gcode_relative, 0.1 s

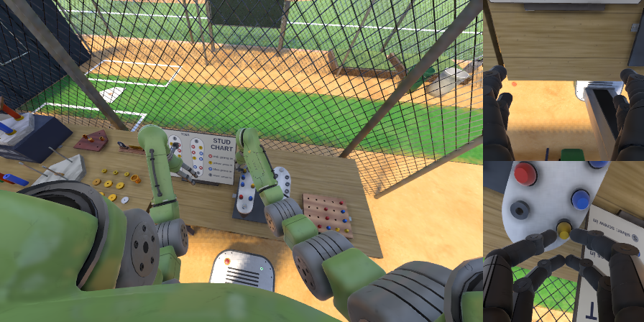R 557 80 203, 12 6 -99, -43 90 0, 14, tips 18 -15 143, 18 15 145, -18 9 146, -18 -6 146. L 397 352 286, 0 0 -100, 0 -100 0, 126, tips 18 74 147, 18 -74 147, -18 -74 147, -18 74 147. Base. Camera 104 14 917, 56 10 -83, 18 -98 0

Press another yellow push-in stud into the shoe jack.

T1 G91 G1 X0.4 Y-3.3 Z11.0 A0.0 B0.0 C-2.0 S18.9
T1 M100 (thumb) 0.0 -1.8 0.4
T1 M100 (index) 0.0 1.5 1.0
T1 M100 (middle) 0.0 3.3 0.7
T1 M100 (ring) 0.0 -3.4 0.7
